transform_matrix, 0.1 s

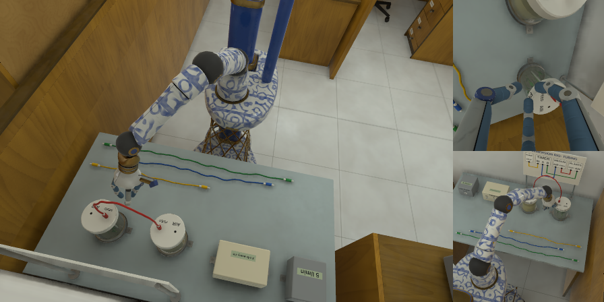R 659 -270 186, 33 -13 -93, 77 -54 35, 26, tips 0 -21 146, 18 10 147, -18 10 147. Base. Camera 951 82 1102, -52 -4 -85, -19 98 7
matrix: 0.548 0.768 0.331 0.659 0.833 -0.537 -0.135 -0.270 0.074 0.349 -0.934 0.186; gripper: 0.026; thumb: 0.000 -0.021 0.146; index: 0.018 0.010 0.147; middle: -0.018 0.010 0.147
base: 0.000 0.000 0.000

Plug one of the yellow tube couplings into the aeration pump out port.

matrix: 0.640 0.728 0.246 0.638 0.757 -0.651 -0.043 -0.246 0.129 0.213 -0.968 0.170
